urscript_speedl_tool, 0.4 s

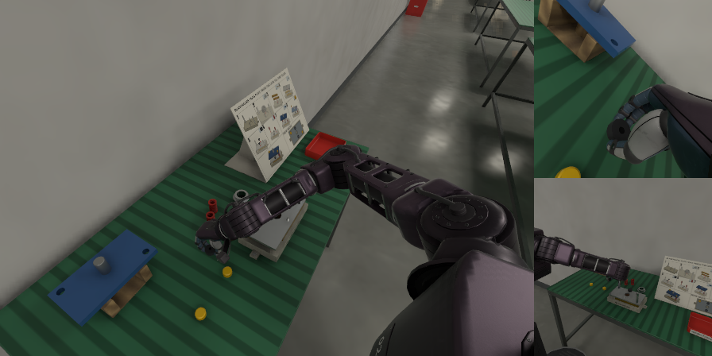R -118 633 374, 0 100 -1, -90 0 44, 21, tips 12 23 104, 20 57 105, 5 56 105, -9 35 47, -18 36 43. Base. Camera 1493, 4 69 72, 100 -5 0

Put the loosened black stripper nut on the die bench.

speedl(in_tool([0.016, 0.009, 0.091, 0.01, -0.01, 0.06]), a=5)
rq_move(235)
set_thumb([0.000, 0.000, 0.000])
set_index([0.000, 0.000, 0.000])
set_middle([0.000, 0.000, 0.000])
set_ring([0.000, 0.000, 0.000])
set_little([0.000, 0.000, 0.000])
set_base([0.000, 0.000, 0.000])
